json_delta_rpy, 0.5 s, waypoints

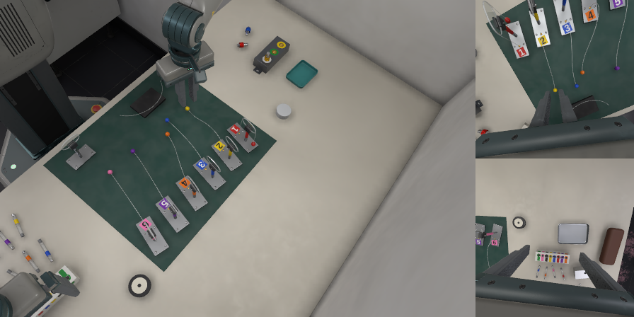R 670 -272 149, 0 0 -100, 0 -100 0, 128. L 457 273 58, 0 0 -100, -20 -98 0, 21. Camera 880 -82 869, -23 36 -90, 72 69 9

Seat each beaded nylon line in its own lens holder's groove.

{"right": {"position": {"x": -0.3, "y": -0.1, "z": 0.3}, "rotation": {"roll": 0.0, "pitch": -0.1, "yaw": 0.0}}, "left": {"position": {"x": -2.6, "y": -0.9, "z": -45.2}, "rotation": {"roll": -0.5, "pitch": 0.1, "yaw": 0.0}}}
